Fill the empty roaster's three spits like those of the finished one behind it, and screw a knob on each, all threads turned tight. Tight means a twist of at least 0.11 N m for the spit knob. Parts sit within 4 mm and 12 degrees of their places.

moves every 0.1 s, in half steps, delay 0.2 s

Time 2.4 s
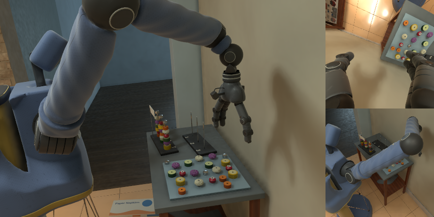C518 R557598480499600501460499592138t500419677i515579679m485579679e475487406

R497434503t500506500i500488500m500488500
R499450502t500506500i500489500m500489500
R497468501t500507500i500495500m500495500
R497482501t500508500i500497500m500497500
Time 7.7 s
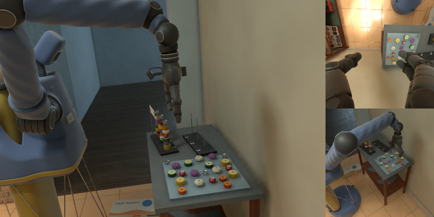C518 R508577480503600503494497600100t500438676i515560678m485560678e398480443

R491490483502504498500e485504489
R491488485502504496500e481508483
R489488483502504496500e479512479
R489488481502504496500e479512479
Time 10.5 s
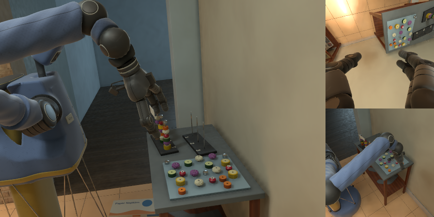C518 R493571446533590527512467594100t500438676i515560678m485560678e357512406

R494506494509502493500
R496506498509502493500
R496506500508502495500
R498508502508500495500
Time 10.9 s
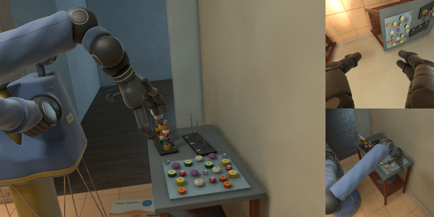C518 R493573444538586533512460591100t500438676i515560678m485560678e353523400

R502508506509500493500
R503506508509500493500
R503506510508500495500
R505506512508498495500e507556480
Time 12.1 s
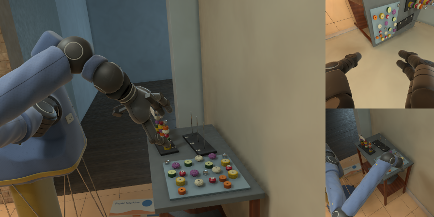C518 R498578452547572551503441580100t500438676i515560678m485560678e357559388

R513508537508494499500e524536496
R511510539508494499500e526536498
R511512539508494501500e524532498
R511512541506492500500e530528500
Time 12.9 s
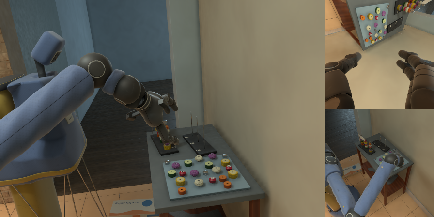C518 R504585469542565564495432573100t500438676i515560678m485560678e372577386

R508512553504492502500e534518504
R508510555504490502500e534514506
R506508557504490504500e536510508
R506506557502490504500e538506507
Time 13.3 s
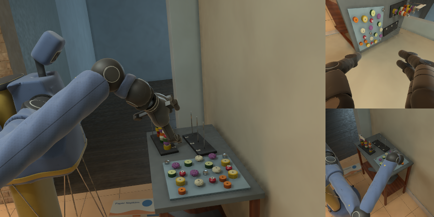C518 R507588480537563568492429570100t500438676i515560678m485560678e381582387

R504504556502490502500e537506509
R504502562502488502500e541504511
R504504562500490504500e541496511
R502500556498490502500e541498509
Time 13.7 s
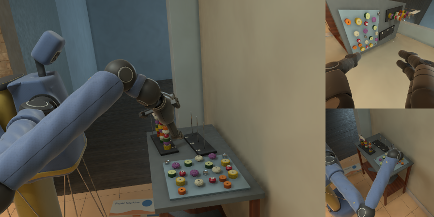C518 R508590493529563572488427568100t500438676i515560678m485560678e391584389

R500500558498490502500e541496513
R498500558498490502500e539494513
R498498556498490502500e537490515
R496498556496490502500e539488513
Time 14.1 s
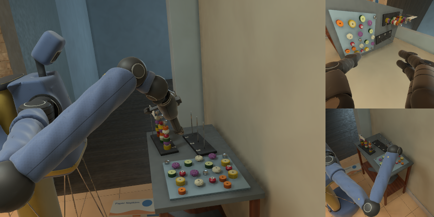C518 R509591505522564573485428568100t500438676i515560678m485560678e402583392

R496494554496490502500e539484515
R496494554496490502500e537476519
R494496552494492502500e535478516
R493496550494492502500e533478516
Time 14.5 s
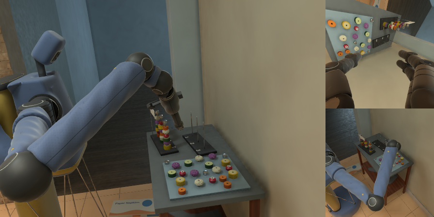C518 R508591517516566573481430568100t500438676i515560678m485560678e411580396

R491494547494492502500e531472518
R491494545494492502500e529470518
R491494543492492501500e529470516
R491496541492492501500e529468520
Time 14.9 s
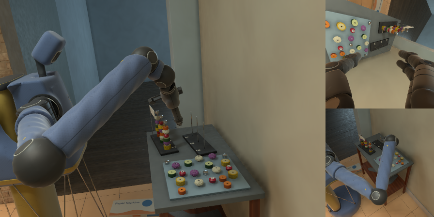C518 R507591528510570571477433570100t500438676i515560678m485560678e420574400

R491494541492492499500e527468520
R489494537490494499500e523466518
R488494535490494499500e521462519
R488494531490494501500e519460519
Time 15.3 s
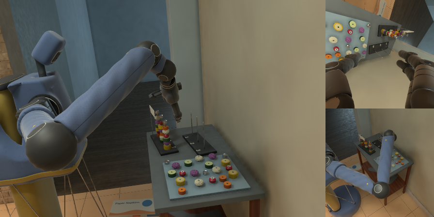C518 R505590537505575566473437573100t500438676i515560678m485560678e427566405

R490494529490496501500e517460519
R490494527490496499500e515462519
R488496525488496499500e513460519
R488496523488496499500e511458519
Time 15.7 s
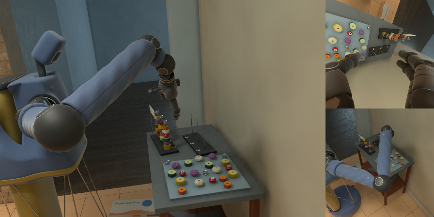C518 R503590543503580561471443577100t500438676i515560678m485560678e432556410

R489494521490496499500e507458519
R489494517490498499500e505460518
R491494513488498499500e505460518
R491494513488498499500e505458520
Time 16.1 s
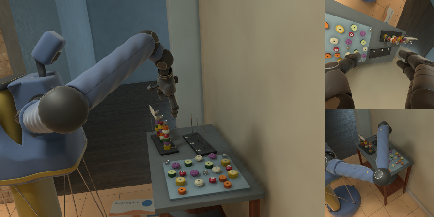C518 R501590547501584554468449580100t500438676i515560678m485560678e435546415

R491494511488500497500e501458518
R491494509488500497500e499458518
R492494505488500499500e497458518
R492494503488500499500e495460518
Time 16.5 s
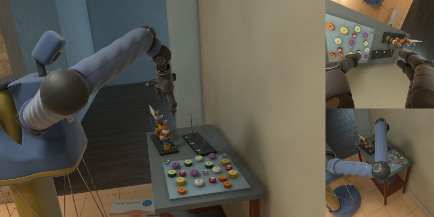C518 R500590549502589546467457584100t500438676i515560678m485560678e436536420

R492492503488500497500e495462518
R492492501490500497500e493462518
R492494499490500499500e491462517
R494494498490502499500e491464517
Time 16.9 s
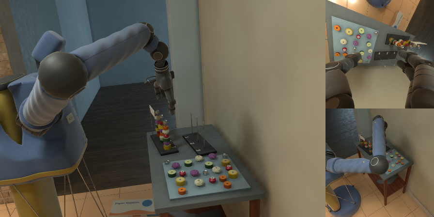C518 R499589549503592538466465587100t500438676i515560678m485560678e435526425

R494492498488502497500e491464517
R494490498488502497500e489464515
R494492496490502497500e487466515
R494492494490502497500e487468513
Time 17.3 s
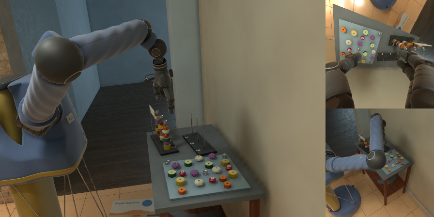C518 R498588548504595531467472590100t500438676i515560678m485560678e433517429

R494490494490504497500e487470513
R494490494490504497500e487470513
R495490492492502497500e485472513
R495490492492502499500e485474511
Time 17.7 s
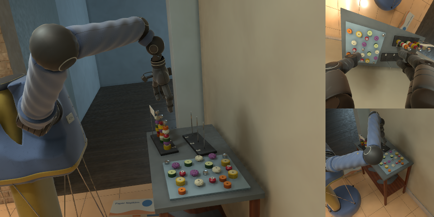C518 R497587546507597524469479593100t500438676i515560678m485560678e430509433

R495492492492504499500e485474513
R497490492492504497500e485474513
R495490492492502497500e485478511
R495490492492502497500e485480509
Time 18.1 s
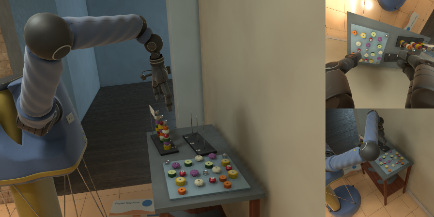C518 R497585544508598518471485594100t500438676i515560678m485560678e427502436

R495490492492504497500e487480509
R497490492494504498500e487480509
R497490492494502498500e487484507
R495490492494502498500e487486507
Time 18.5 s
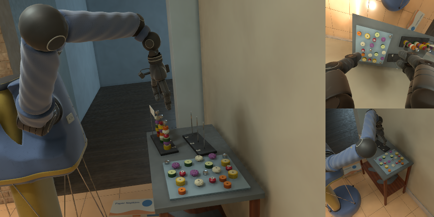C518 R496584541510599513473490596100t500438676i515560678m485560678e423496439

R495490492494504500500e487486507
R497492492496504500500e489486507
R496492494496502498500e490488505
R496492496496502498500e492490503
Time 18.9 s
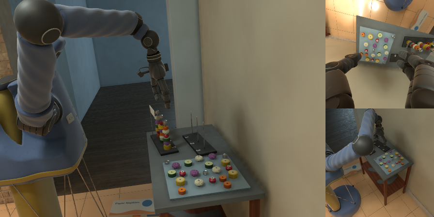C518 R496582538511599509475494597100t500438676i515560678m485560678e420492442

R496492494496502498500e492492503
R496492494496502500500e492492503
R496492496496502500500e494494504
R496494498e494496502
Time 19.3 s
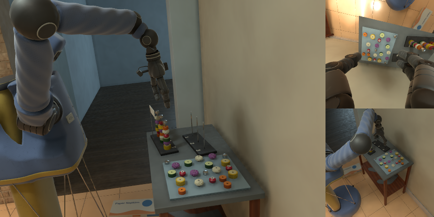C518 R496581536513599506476497597100t500438676i515560678m485560678e418489443

R496494498498502498500
hold
R496496500498500500500
R498496500
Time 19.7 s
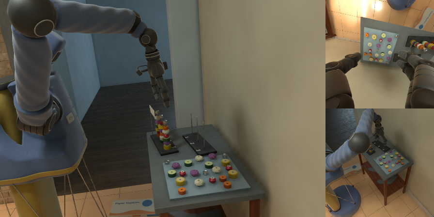C518 R496580535513599504478499597100t500438676i515560678m485560678e416487444

R498496502
hold
hold
R500518498500498500500t500509500i500492500m500492500
R502544496500494500500t500513500i500488500m500488500e515520487
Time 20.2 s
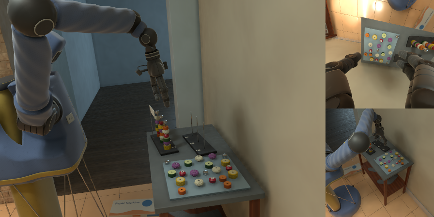C518 R496580535513599503477500597100t500438676i515560678m485560678e416487444

R509570493500490500500i500488500m500488500e523528484
R509586491498488498500t500506500i500488500m500488500e532540478
R511594489500488498500t500511500i500488500m500488500e536548474
R509596489500486500500t500511500i500489500m500489500e536550474
